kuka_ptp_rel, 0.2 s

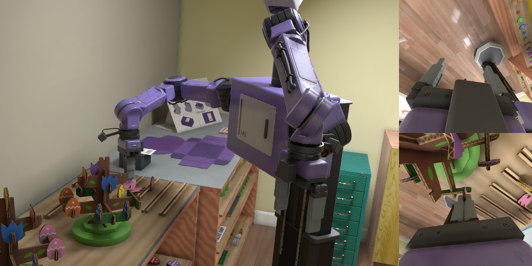R joints 69 76 102 121 58 95 13, 424 -283 963, 1 13 -99, 2 -99 -13, 5. L joints 155 -14 -57 118 52 -75 -47, 333 483 1149, 0 0 -100, 0 -100 0, 94. Torso joints 815. Base. Camera 922 1194 1560, -44 -86 -27, -90 44 6

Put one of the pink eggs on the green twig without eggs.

R: PTP_REL {A1 -0.83, A2 -0.19, A3 -0.55, A4 -0.90, A5 0.70, A6 -1.47, A7 -0.18}
R: GRIP(0.0)
